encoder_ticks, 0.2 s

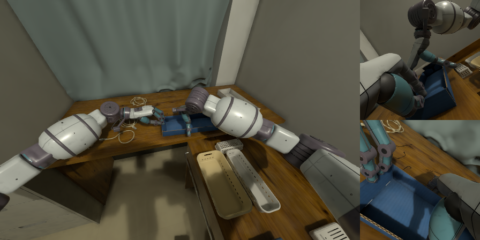R joints 85 41 -58 110 40 -85 53, 754 -119 126, -5 0 -100, 100 6 -5, 119, tips 22 -37 138, 30 153 138, 6 152 139. L joints 84 43 -61 91 126 -44 -67, 758 27 156, 11 -58 -81, -12 80 -59, 0, tips 21 -58 150, 31 -71 156, 6 -73 155. Torso joints 410. Base. Head -9 40. Camera 225 -11 612, 76 -11 -64, -15 -99 0
3013,2510,1386,3297,2508,1086,2650,119,22,-37,138,30,153,138,6,152,139,3004,2538,1357,3088,3485,1544,1287,0,21,-58,150,31,-71,156,6,-73,155,410,0,0,2048,1951,2504

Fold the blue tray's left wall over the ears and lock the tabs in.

3014,2507,1386,3288,2510,1090,2646,119,22,-38,138,30,151,138,6,152,140,3001,2527,1346,3073,3477,1543,1286,0,22,-54,151,30,-62,153,6,-68,154,409,0,0,2048,1951,2503
